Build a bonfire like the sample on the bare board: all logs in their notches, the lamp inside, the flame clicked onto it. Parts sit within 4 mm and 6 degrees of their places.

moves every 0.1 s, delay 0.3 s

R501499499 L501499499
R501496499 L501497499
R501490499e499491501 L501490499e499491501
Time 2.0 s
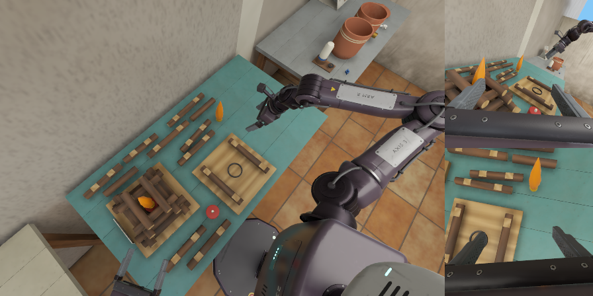C567 R548689363459590515543504590110e639604316 L458681239526507596594475476110e497669118

R500483499e499483502 L501483499e499482501
R501480499e499480502 L501480499e499479501
R501484499e499484502 L501484498e500484501
R501491499e499491502 L500491499e500491501
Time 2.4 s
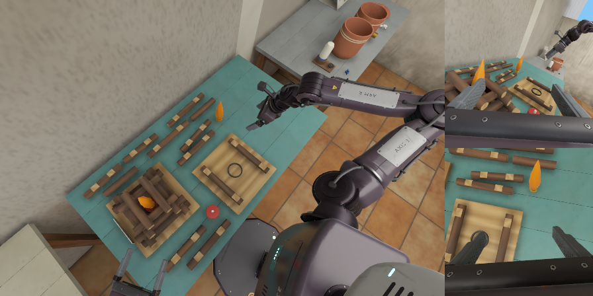C567 R548685363459590515543504590110e639602316 L458678239526507596594475476110e497667118

hold
hold
L501499499
hold
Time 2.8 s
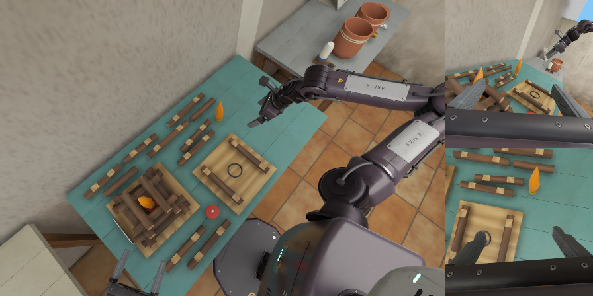C567 R548680363460590515543504590110e639595316 L458673239526507596594475476110e497660118

L501499498500500500460
L499500499499500502460
R500499499 L496502501498500505460
L492505504495500507500
L488506506491500507500
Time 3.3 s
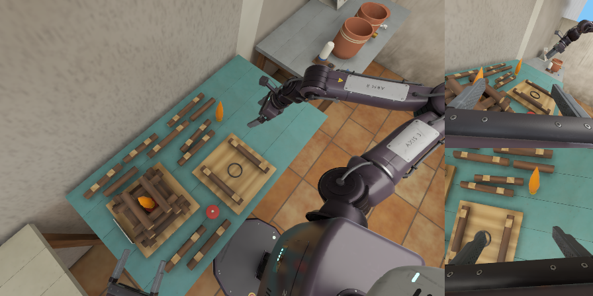C567 R548680363459590515543504590110e639595316 L458673239526507596594475476110e497660118

L485507507488500508500
L482507507487500509460
L482506507486500509461
L482505507486500509500
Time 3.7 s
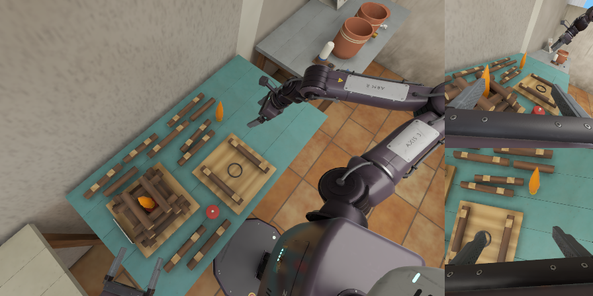C567 R548680363459590515543504590110e639595316 L455675241526517595596481478108e492658120

L482503507486501509500
L482502507486501509500
L483500506487501509500
L484499505488502508500
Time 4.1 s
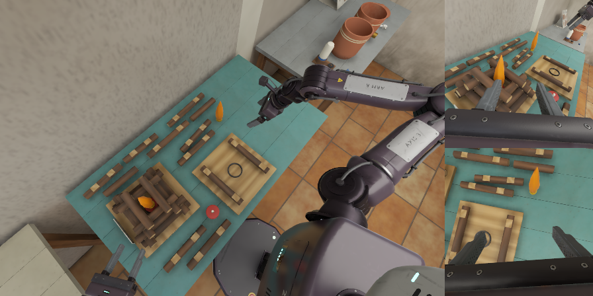C567 R548680363460590515543504590110e639595316 L446678244522540589597488481054e482654126

L488498504490502506500
L493498502494502506500
L497499500497502504500
hold
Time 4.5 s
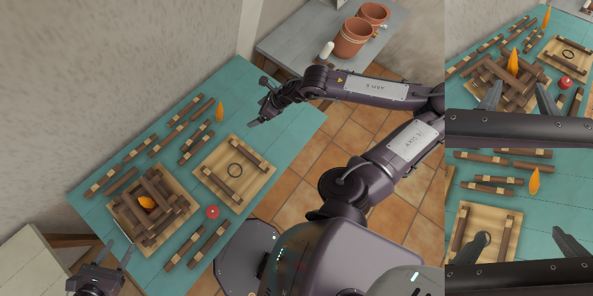C567 R548680363460590515543504590110e639595316 L438679247518560578598496480054e472651137

hold
hold
hold
hold
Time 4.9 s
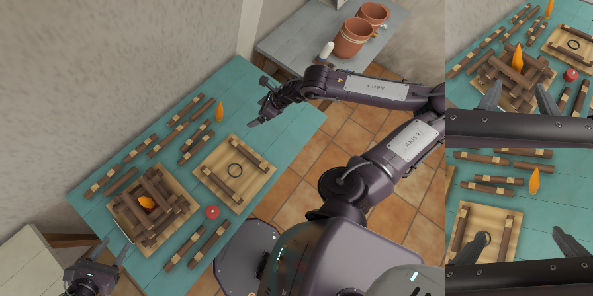C567 R548680363459590515543504590110e639595316 L436678248517566574597500478054e469649140

hold
L501499498
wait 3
B503499495
B511495484
B521490470
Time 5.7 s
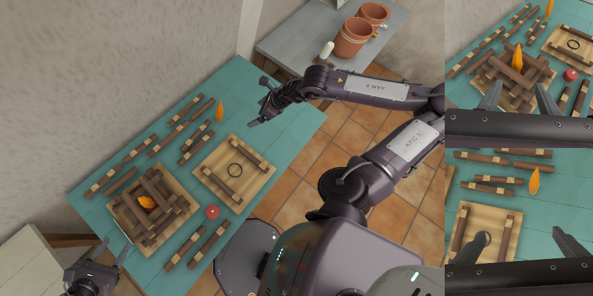C567 R548680363459590515543504590110e639595316 L436678247517566574598500478054e469649140

B529485456
L500501505 B536481445
B542478437
B545476431
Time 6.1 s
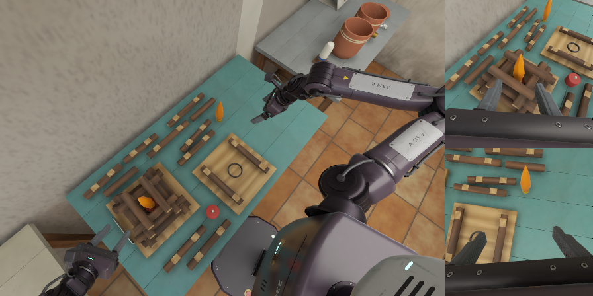C567 R554679369460590518549504587110e640595317 L434678261521565573596500472054e463649149

B546475429
B545476430
B543477434
B539480440
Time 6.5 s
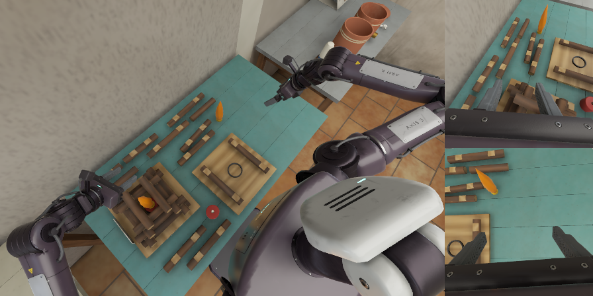C567 R573680389465590525566504575110e648595320 L435679307536565567588500453054e442649189

B533483450
B525487462
B516492476
B507497489
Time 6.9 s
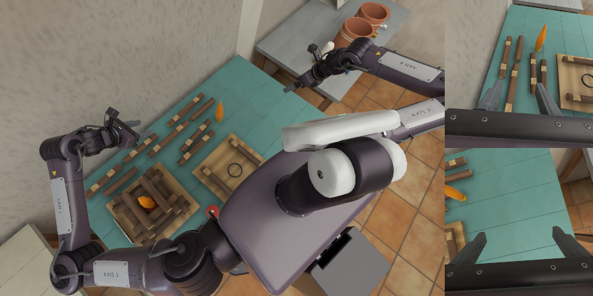C567 R597680403471590532579504561110e656595320 L445678350548566558577500436054e428649234

hold
hold
hold
hold
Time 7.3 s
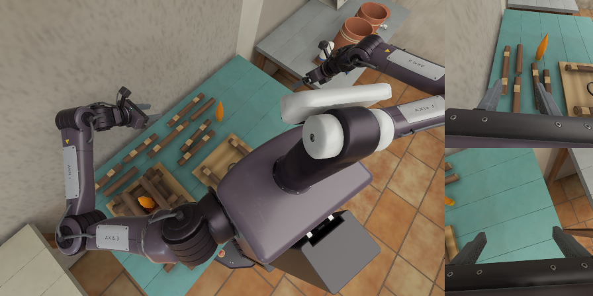C567 R605680407472590533583505556110e660595319 L450678363552566555573500432054e425649253

hold
hold
hold
hold
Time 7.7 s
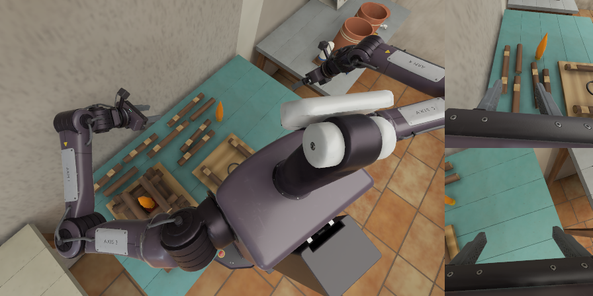C567 R604680406473590534583504556110e660595320 L449678363552565555573500432054e425649253

hold
L500507499e499498499
L500516499e499498496
L499528498e501503495
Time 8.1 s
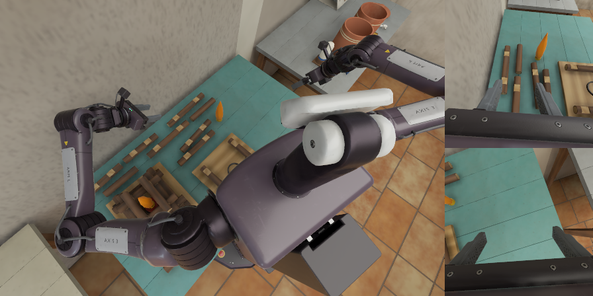C567 R605680406473590534583504556110e660595320 L450678363552566555573500432054e425649253

L499540497
L500547496
L500549497
L500550497
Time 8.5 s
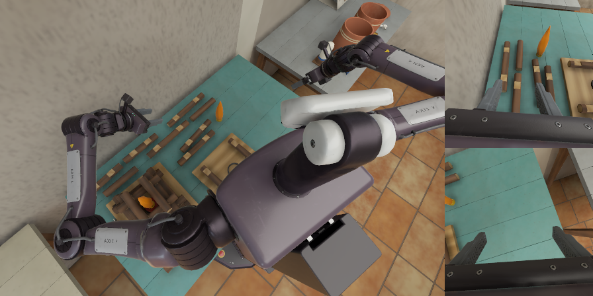C567 R605680406473590534583504556110e660595320 L449688363552566555573500432054e425649251

L500551497500499500500
L500548497
L500543496
L500531497
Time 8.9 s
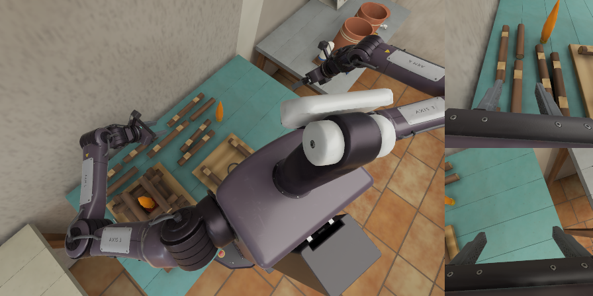C567 R604680406473590534583504556110e660595320 L450710362552565555573500432054e427655250

L499520498
L500509499
hold
L500499498
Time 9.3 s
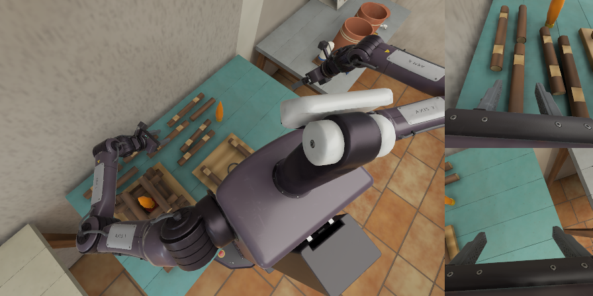C567 R604680406473590534583504556110e660595320 L450727361552565555573500432054e430660252

hold
hold
hold
L504506504
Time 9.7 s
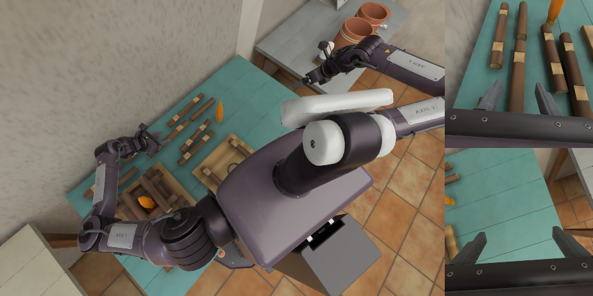C567 R605680406473590534583504556110e660595320 L450729361551566555574500432054e431661252

L509515510
L514522514
L516524515500499501484
L513519511
L507511506
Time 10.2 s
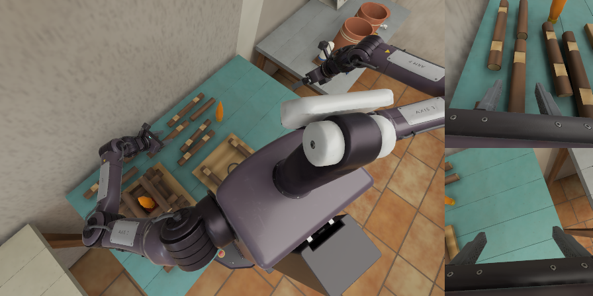C567 R605680406473590534583504556110e660595320 L452734364551566555574500432054e432663255

L502505502
L500501499
hold
L500499499500500500462
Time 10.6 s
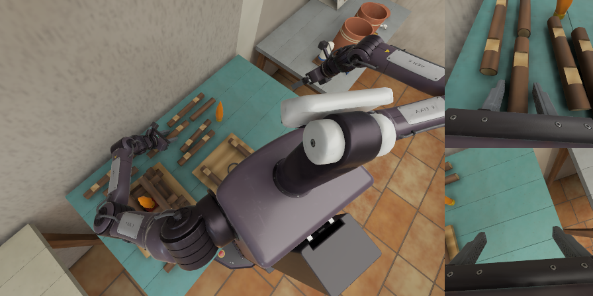C567 R605680406473590534583504556110e660595320 L457741369550566556574500433039e436667261

hold
hold
hold
hold
